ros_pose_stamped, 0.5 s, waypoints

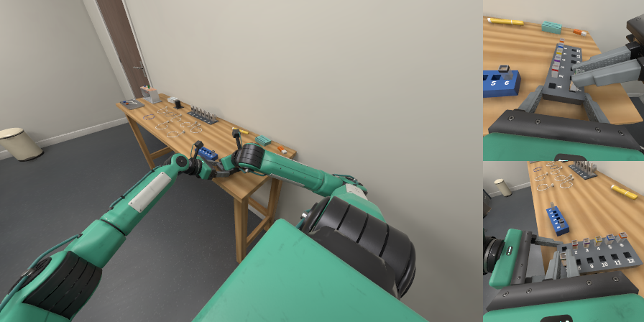R 531 -416 71, 79 -15 -59, -19 -98 1, 12. L 552 -404 20, -16 -84 -53, -98 19 1, 80. Camera 113 -66 502, 53 -57 -62, -73 -68 0
right_pose: {position: {x: 0.5311, y: -0.4162, z: 0.0706}, orientation: {x: 0.888, y: -0.083, z: 0.450, w: 0.045}}
right_gripper: {position: 0.0117}
left_pose: {position: {x: 0.5517, y: -0.4042, z: 0.0197}, orientation: {x: 0.558, y: -0.672, z: 0.309, w: 0.377}}
left_gripper: {position: 0.0796}

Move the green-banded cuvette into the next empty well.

right_pose: {position: {x: 0.5312, y: -0.4166, z: 0.0658}, orientation: {x: 0.888, y: -0.084, z: 0.450, w: 0.045}}
right_gripper: {position: 0.0005}
left_pose: {position: {x: 0.5518, y: -0.4042, z: 0.0194}, orientation: {x: 0.558, y: -0.671, z: 0.309, w: 0.378}}
left_gripper: {position: 0.0697}
